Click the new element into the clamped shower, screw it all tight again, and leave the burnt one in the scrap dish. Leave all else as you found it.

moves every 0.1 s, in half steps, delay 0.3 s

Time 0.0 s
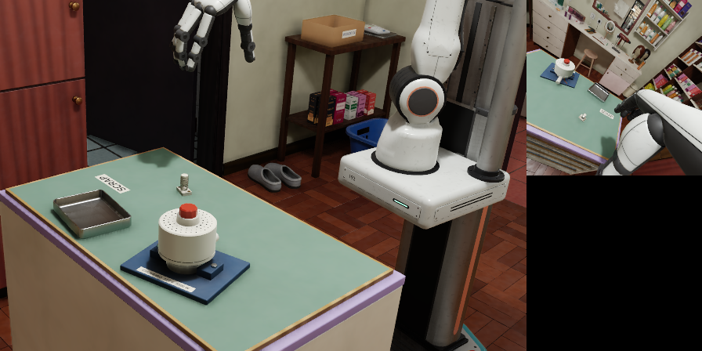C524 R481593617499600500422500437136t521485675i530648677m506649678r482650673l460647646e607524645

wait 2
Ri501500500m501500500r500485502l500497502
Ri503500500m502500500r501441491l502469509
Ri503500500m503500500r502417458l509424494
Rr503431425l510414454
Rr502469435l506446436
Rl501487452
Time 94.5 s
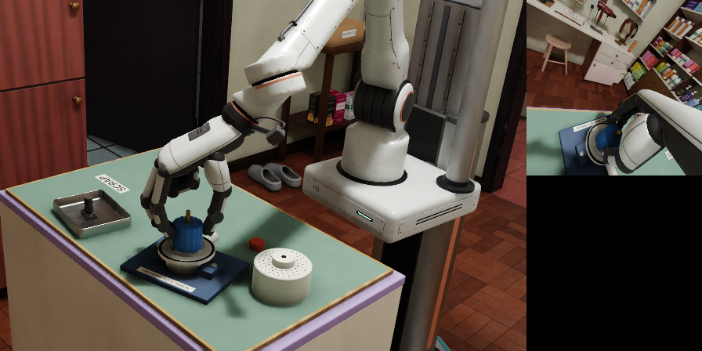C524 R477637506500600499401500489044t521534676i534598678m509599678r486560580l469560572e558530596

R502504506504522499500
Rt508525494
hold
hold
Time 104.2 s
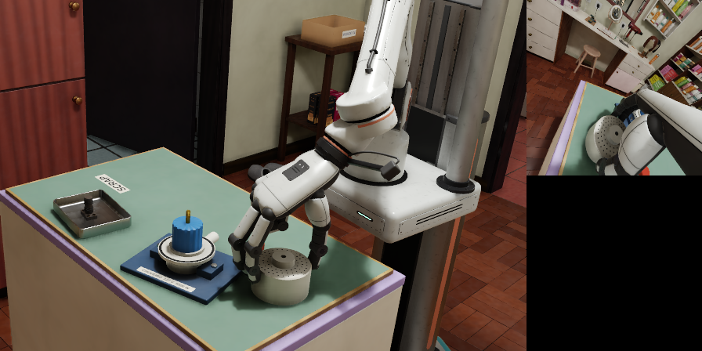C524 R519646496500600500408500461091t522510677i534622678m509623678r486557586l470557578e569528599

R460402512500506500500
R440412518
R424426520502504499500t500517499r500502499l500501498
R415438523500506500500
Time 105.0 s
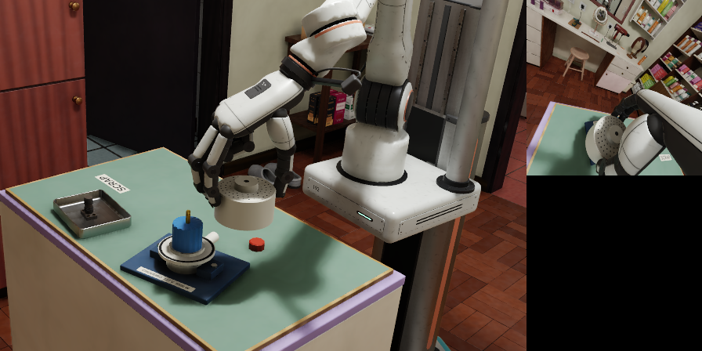C524 R498614501500600500405500467091t521510677i534622678m509622678r486560580l469559572e569526609

R445548518499506503500
R483560507
R501550502499502503500
R503526503499502503500
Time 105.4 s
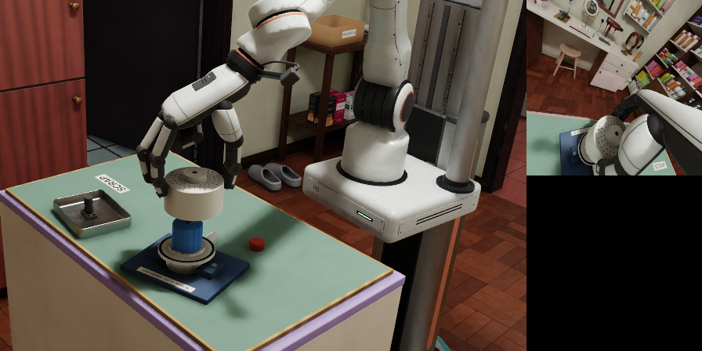C524 R478616506501600500404501471091t521510676i534622678m509622678r485561579l469559572e563527605

R501510504
hold
hold
hold
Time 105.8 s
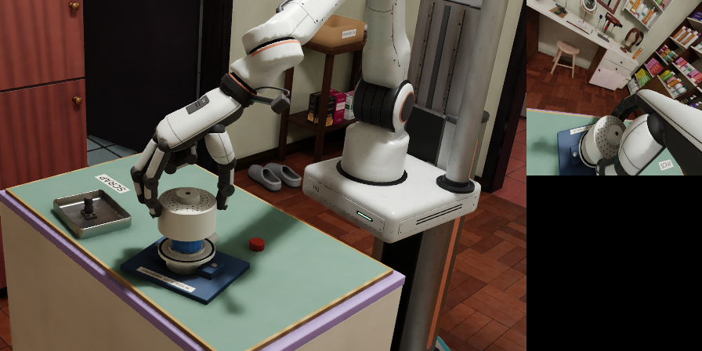C524 R477625506500600500404500473091t521510676i534622678m509622678r485561579l469559572e561528602

hold
R503508501
R504520500
R504522500
R501518502
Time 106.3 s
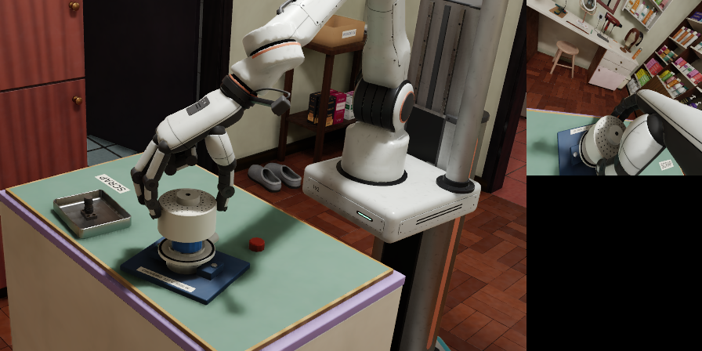C524 R477626506500600500404500473091t521510676i534622678m509622678r485561579l469559572e560528602

R501520502
R501524504t502516500
R501522504
R501516502
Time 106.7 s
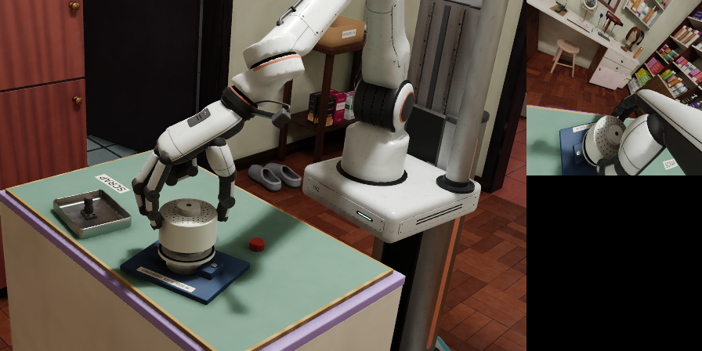C524 R477631506500600500404500473091t521510676i534622678m509622678r485561579l469559572e560529601

R501506502
hold
hold
Rt501508500i500496500m500496500
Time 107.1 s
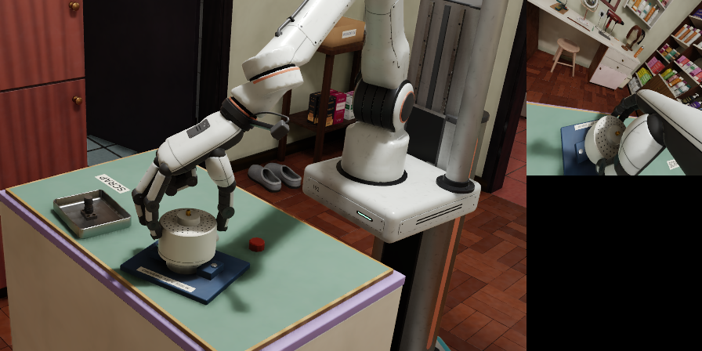C524 R478635506500600500404500473091t521510677i534622678m509622678r485561579l469559572e559529599

Rt500501500i500500501m500499500
R501498502t500499500i500501500m500501500
R501494502t500499500i500502500m500502500
R501478502t500498500i500502500m500502500
R501462502t500497500i500503500m500503500
R501450504t500494500i500506500m500506500r500497504l501498505
R501452504r501496505l500498505
R501462502t500497500r500498509l501498508
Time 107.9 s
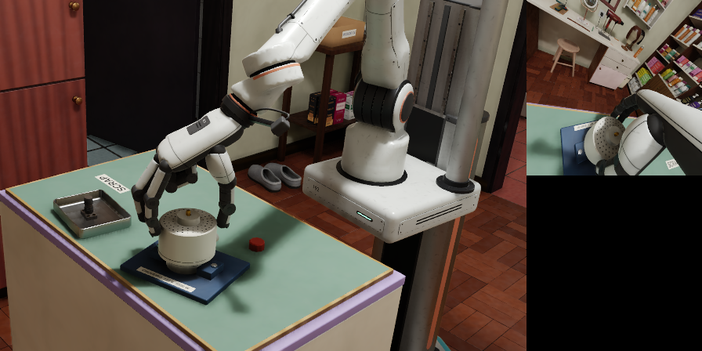C524 R477632505500600500404500473097t521507677i534625678m509625678r485561579l469559572e559529600

R499478503r500499505l501498506
R499490503r500500503l500500504
Rr500500503l500500502
Rt500501500r500500503l501500503
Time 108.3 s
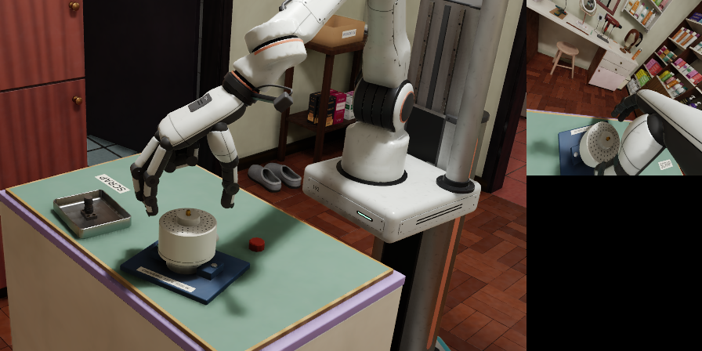C524 R478624506500600500404500473107t521502677i534630678m509630678r486558587l469557579e561528603

Rr500500503l501499503
R503496503t500503500i500498500m500497500r500500503
R510488509500504500500t500508500i500493500m500492500
R523480519501508502500t500513500i500489500m500488500
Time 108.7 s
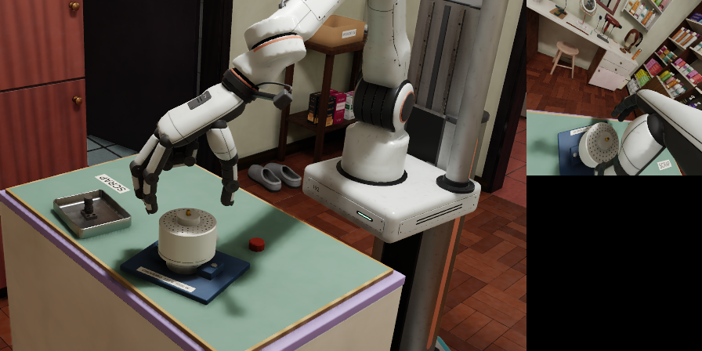C524 R477623506500600500404500473107t521502677i534630678m509630678r486557591l470556583e561528603

R546482535501510502500t500512500i500489500m500488500
R569494550500512500500t500511500i500489500m500488500
R576508556500514500500t500510500i500488500m500488500
R574524555501514497500t500510500i500488500m500488500
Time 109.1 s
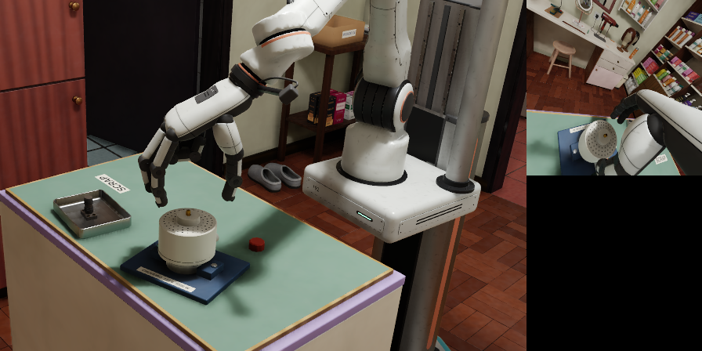C524 R480621507499600500403499476092t521510677i534623678m509623678r486557593l470555585e563527605

R564548547501514497500t500509500i500487500m500488500
R555568540501514497500t500509500i500493500m500495500
R546580535502514499500t500509500i500494500m500495500
R540582529502514499500t500500499m500498500
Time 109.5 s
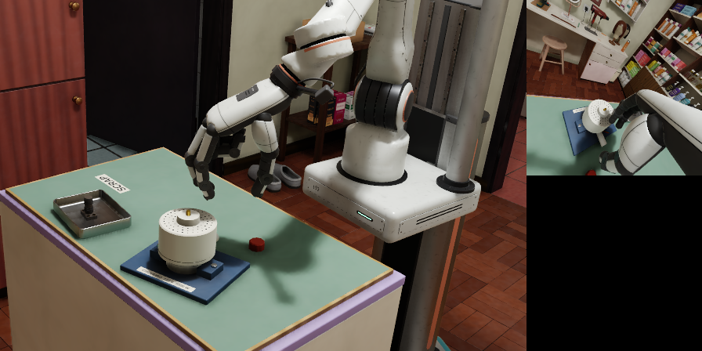C524 R497624520499600499401499487060t521525677i534606678m509605678r486557593l470555585e571524616

R530572522501512497500t500504499i499494499m500494499r500500498l501500498
R519554516501510497500t500503500i500498500m500498500r500500501l501500500
R508534510t500503500i500498499r499500500
R501518504501502497500t500508499i500497499m500497499r500500497l500501498
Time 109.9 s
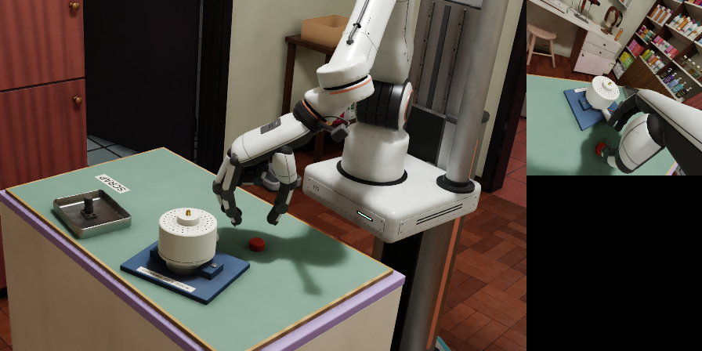C524 R506639526498600499400498497045t522533676i534599678m509599678r486557593l470555585e572524616

R501508502t500499500i500501500m500501500r500500501l500500501
R501504502500500500500t500503500i500500501m500498500r501500500l500500499
Rt500497501i500503501m500502501r500500502l500499502
Rt500499501
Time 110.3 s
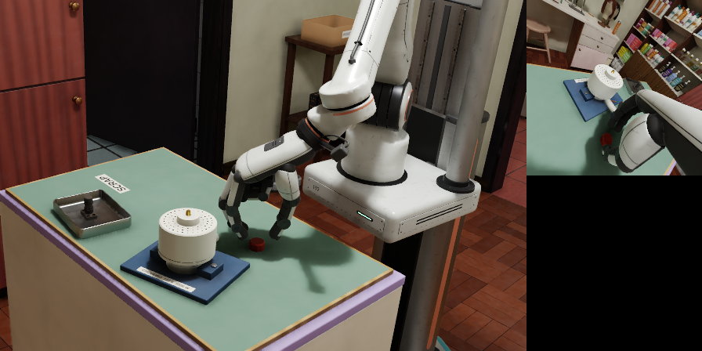C524 R508648528500600500400500502038t522536676i534595677m509596678r486557592l470556584e571525612

hold
hold
R499512503
R498524505
R498526505
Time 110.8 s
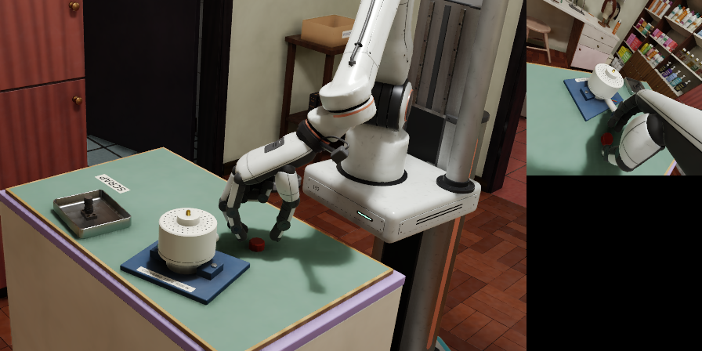C524 R508649528500600500400500502040t521536677i534597678m509597678r486557593l469555585e570525612

R499516503
R501508502
hold
hold
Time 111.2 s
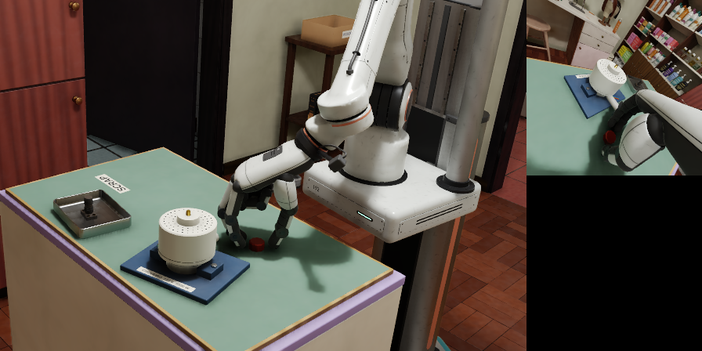C524 R508653528500600500400500502040t521536677i534597678m509597678r486557593l469555585e570525610

Rt500505500i500494500m500495500
hold
Rt500506500i500494500m500495500
Rt500507500i500494500m500495500
Ri500494500m500495500
Rt500508499i500494500m500495500
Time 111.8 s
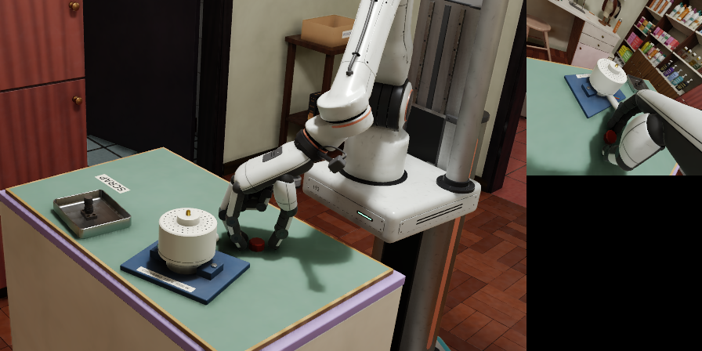C524 R508653528500600500400500502037t521536677i534595678m509594678r486557593l469555585e569525609

Rt500510499i500494500m500494500
Ri500494500m500495500
Rt501507499i500493500m500494500
R496502501t501511497i499497498m500497498l501501499
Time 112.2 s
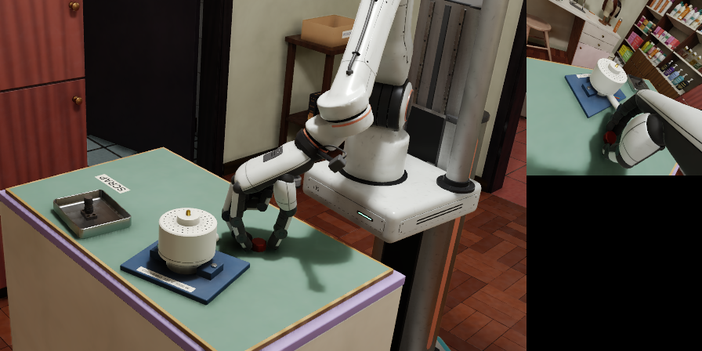C524 R509653528501600499400501502027t521539678i534586678m509587678r486557593l469555585e569525609

R494484500501498502500t502521494i498494497m499494496r500500497l501501497
R492460497501494502500t503531491i497490496m499491495r500500496l501501496
R483430490501490502500t503529491i497486495m499488494r500500496
R473412481500488500500r500500496l501501496
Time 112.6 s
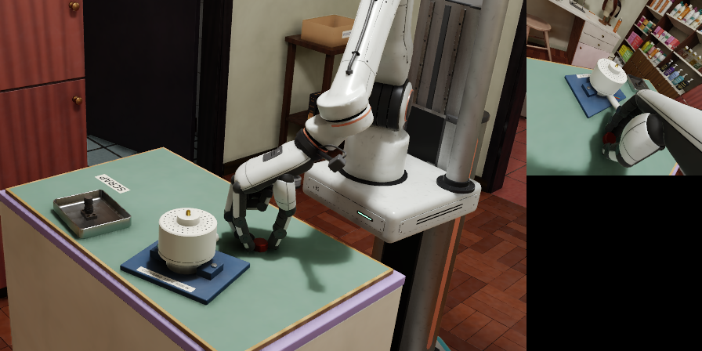C524 R508653528501600500400501502022t521539678i534581679m509583679r486557593l470555585e569525609

R462408474500486500500m499487494r500500496
R456410470500486500500r500501496l501501497
R447418465500486500500r500501496l500501497
R441428459500486500500
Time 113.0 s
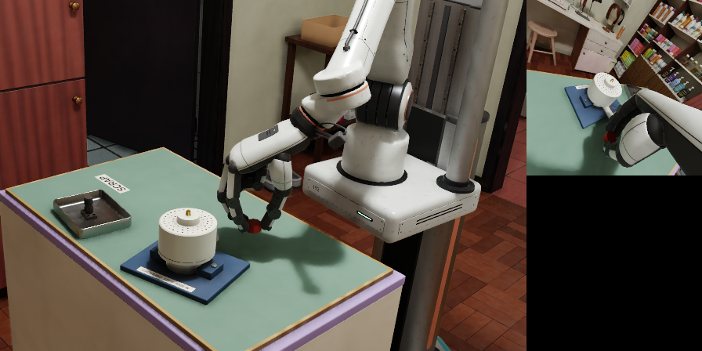C524 R505640526500600500400500495020t521543677i534584679m509584678r486557589l470556580e571524615

R429454453500486500500t502527492m500488495r499501496l500501497
R423482447498486501500
R429502453498486501500r499501497l500501497
R447510465497488503500
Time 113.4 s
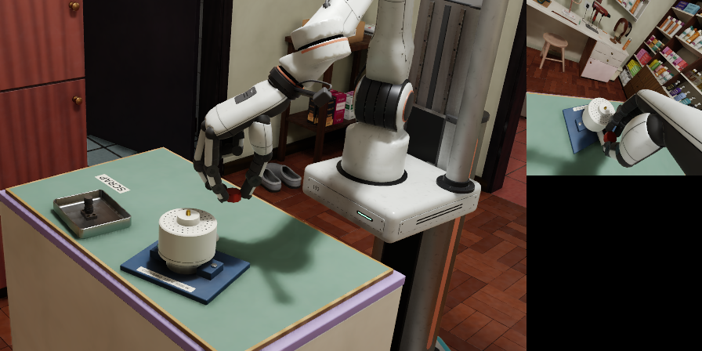C524 R493622518500600501401500484020t521543677i534583679m508584678r486558584l470558576e570525614

R471514481497494503500r500502498
R491516495496496501500
R501510504
hold
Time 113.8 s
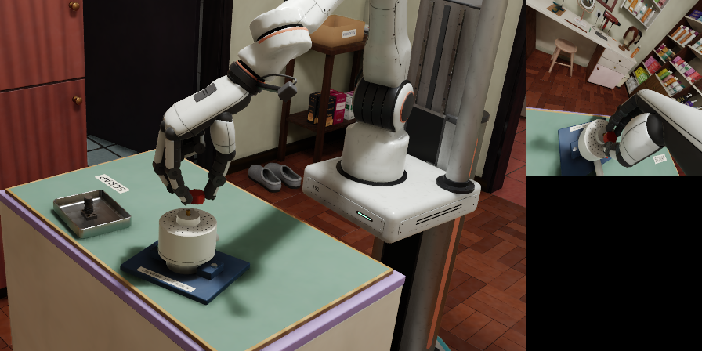C524 R479621507501600501403501474020t521543677i534583678m509584678r486559580l469559573e562527604

hold
hold
hold
R500504500t503529490i497485494m499487494r499501500
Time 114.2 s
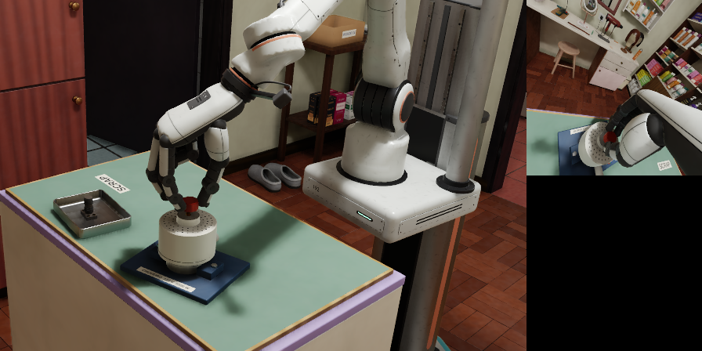C524 R477623506500600500404500472020t521543677i534583678m509584678r486560579l469559572e561528603

R497508499
R497510499
R501506502500504500500
R501504504501524502500
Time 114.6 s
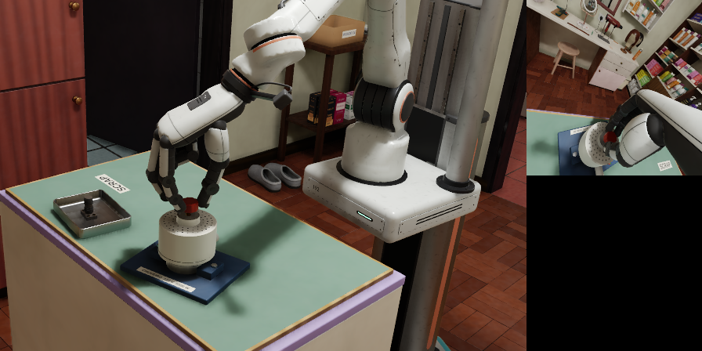C524 R477624506500600500404500472020t520543677i534583678m508584678r486560580l469559572e561528603

R501500502501546502500
R501500502500562500500
R500500504500570500500
R501500504502574499500
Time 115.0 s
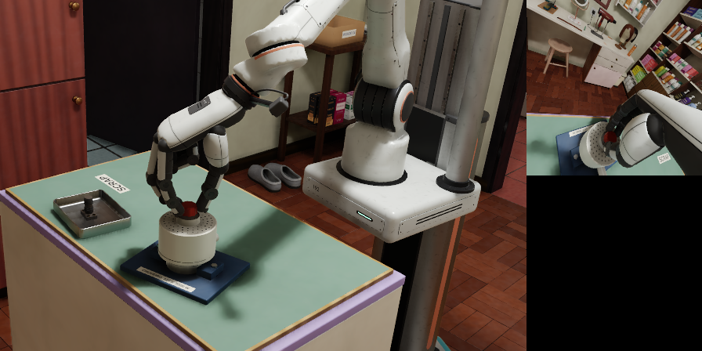C524 R477625506499600500401499485019t520543677i533583678m508584678r485561580l469559572e560528601

R501500502502576499500
R501500502502576499500
R501500504502574499500
R501500502501558497500
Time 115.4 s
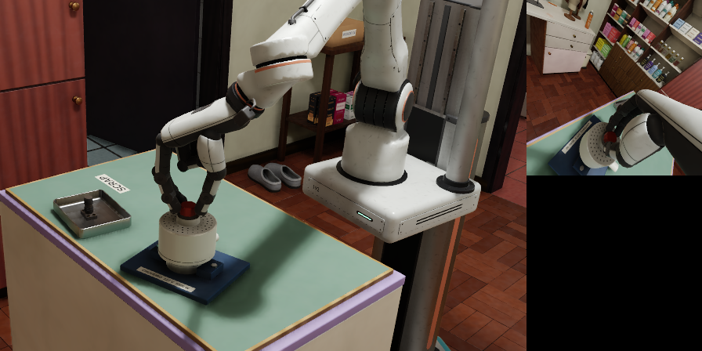C524 R477625506499600499407500538019t520543677i533583678m508584678r485561580l469559572e557533589

R501500502501542497500
R503500503501526497500
R503500501501514497500
hold
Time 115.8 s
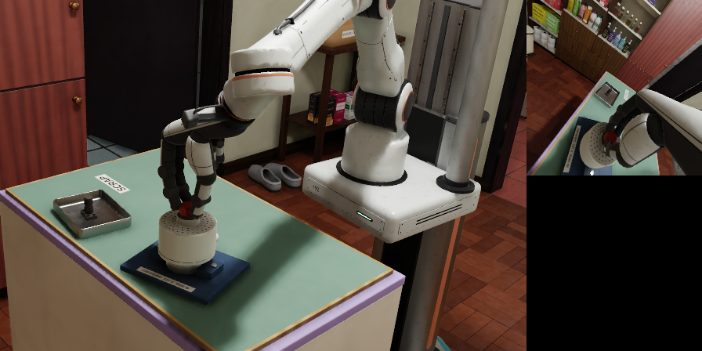C524 R477625506499600499433500575019t520543677i533583678m508584678r485561580l469559572e550543576

R503500501500502500500
hold
hold
Rt502522494i498488496m500489496
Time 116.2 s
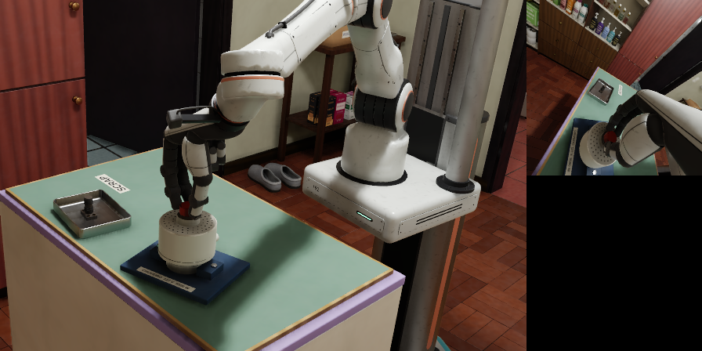C524 R477625506499600500444500583019t520543677i533583678m508584678r485561580l469559572e548547572

R504498505499496498500t500507499i499496499m500496499
R512498519499486498500t500499500i500501500m500501500
R520498535499476498500t500499500i500501500
R512498551499472498500t498500499i500502500m500503500
R495498552500470500500t498500499i499501499m500504500
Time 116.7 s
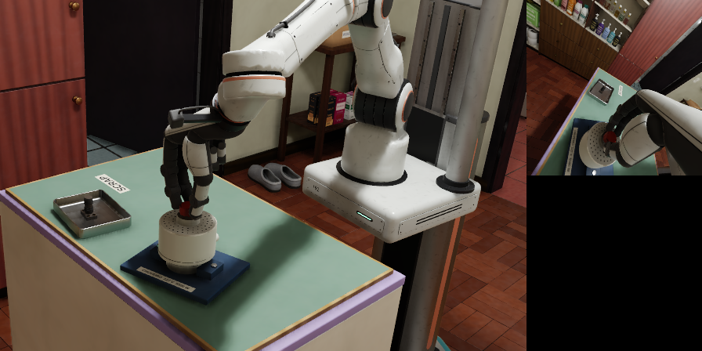C524 R477625506499600500442499582021t521542677i534584678m508584678r485561580l469559572e548547572

R479498523500470500500t500496500i500507500m500507500r500499502l501498503
R477498492500470500500t500493500i500511500m500510500r501495505l500499505
R488498475500470500500t501496500r500497508l501496506
R496498469500470500500m501505500r500499505l501498507
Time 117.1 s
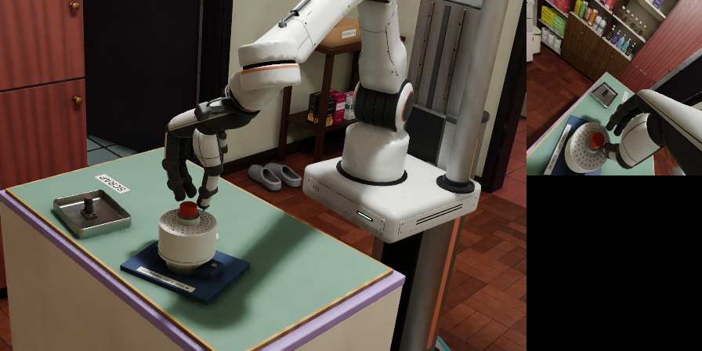C524 R478625515500600500426500567026t521540677i533587678m508588678r485561580l469559572e553537584

R496498467501472502500t505501500r500500504l500500504
R488500470499472503500t505502500r500500503l500501504
R481500473498470501500t505504499r500500503l501500503
R475498480498470501500t504505499r500500503l501500502
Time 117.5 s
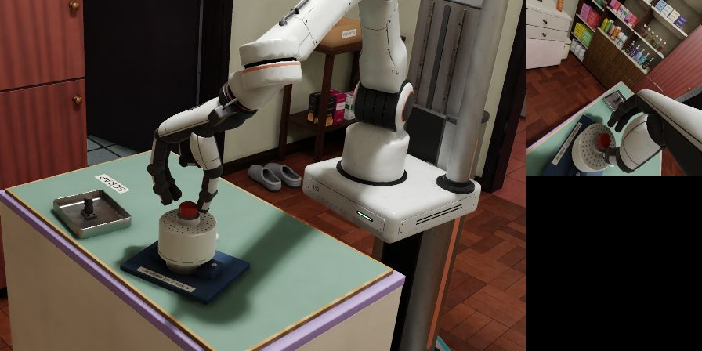C524 R476625510501600500414500551042t518533677i534597678m508597678r486557587l469555579e554536586

R471498488498470501500t502506499r500500503l501499502
R471498497498470501500t500506499r500500503
R469496504498472501500t499505499
R472496511498472501500t497504499
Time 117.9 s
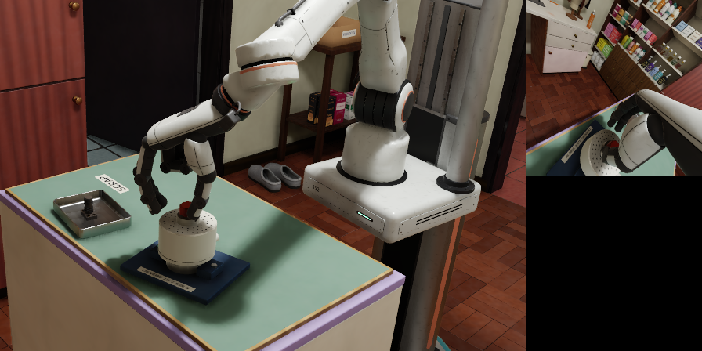C524 R471626503500600501404500527043t524533677i534597678m509597678r486557591l470556584e554536586

R480496521498470501500
R490496528498470501500t495501500
R502496527497470499500t495498501
R514500524497470499500
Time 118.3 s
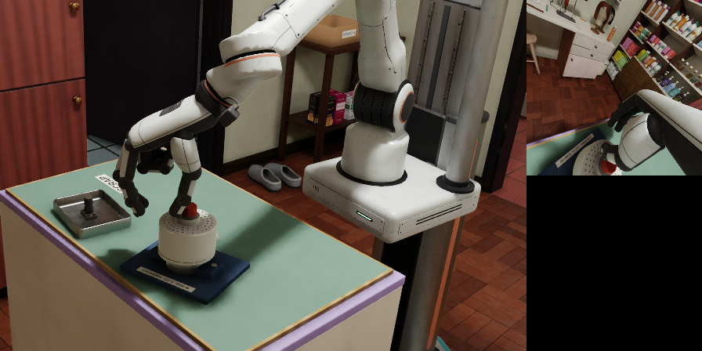C524 R465626503500600501400500505037t525539676i534597678m509597678r486557594l470555585e552535589

R525500518498470501500t497495501
R530500511498472501500t499493501
R534498499500472500500t501492501
R533498491500470500500t503493501
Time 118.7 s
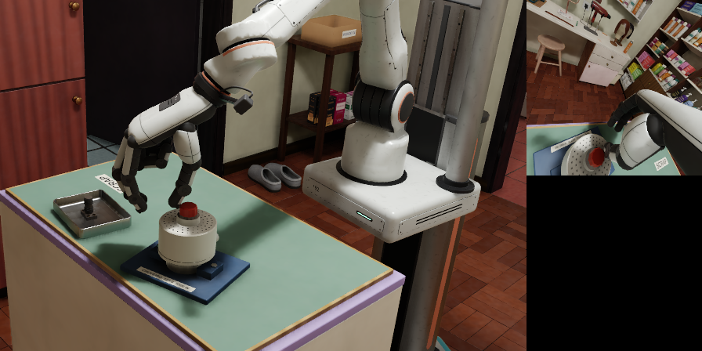C524 R466625508500600500402500481034t520542676i534597678m509597678r486557594l470555585e555531597

R530500484499470498500t504495501
R525500477499472498500t506498501
R517500472497472499500t505501501
R511500470497470499500t505503500
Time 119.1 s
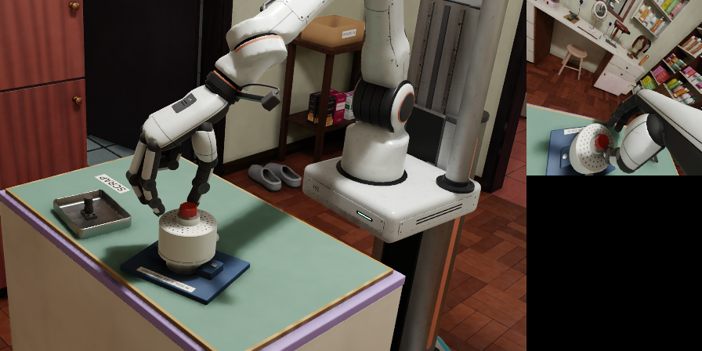C524 R472625507499600501409499459043t517533677i534597678m509597678r486557594l470555585e559528603

R503500471499470498500t503504500
R495500472499470498500t502505499
R487498473497470499500t500505499
R481498480497472499500t499506499
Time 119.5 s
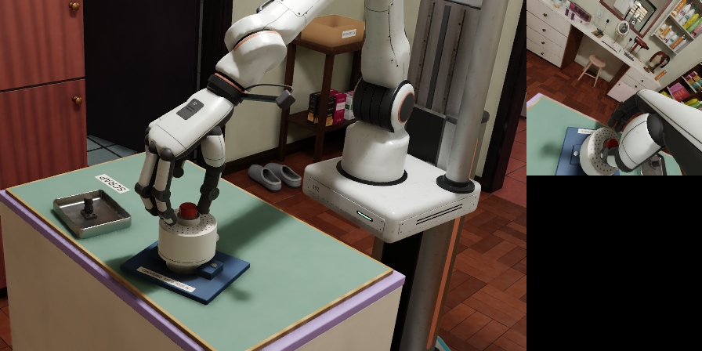C524 R476626501500600501420500440045t523531678i534597678m509597678r486557594l470555585e559528603

R476498488497472499500t497505499
R473498498497470499500
R476498514497470499500t495501500
R484498524497470499500
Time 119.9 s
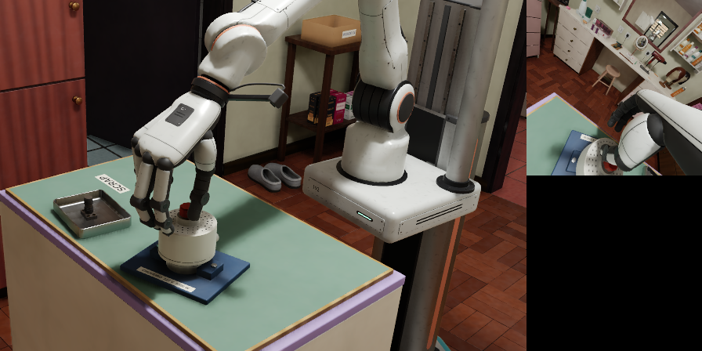C524 R474626494500600501436501423040t525536677i534597678m509597678r486557594l470555585e554530599

R495498530497470499500t496496500
R506500532499472498500t497494501
R517500532499470498500t499492501
R526500526499470498500t501492501
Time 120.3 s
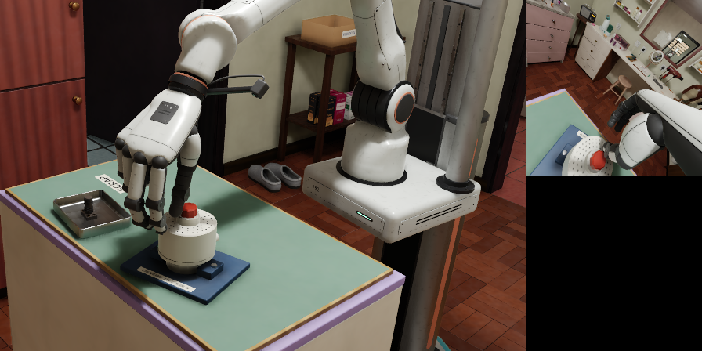C524 R469626496499600500455500411034t521542676i534597678m509597678r486557594l470555585e549532599

R529500519499472498500t504493501
R535500512499472498500t506496501
R536500505499472498500t506499501
R535500497501470497500t505502500
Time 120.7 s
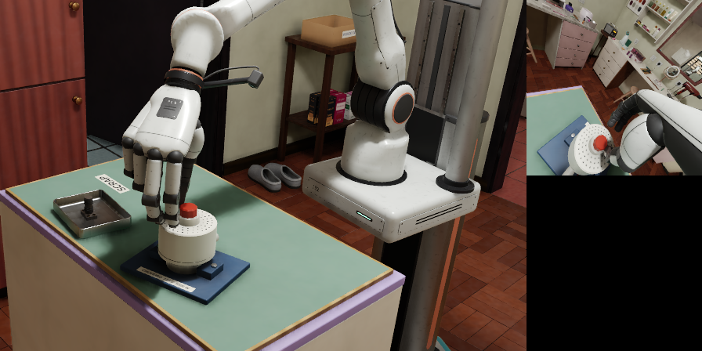C524 R472626502499600500477500403042t516535676i534597678m509597678r486557594l470555585e549531601

R530500488502470499500t504504500
R527500487500472500500t503505500
R530498494499472498500t501506500
R529498508501470497500
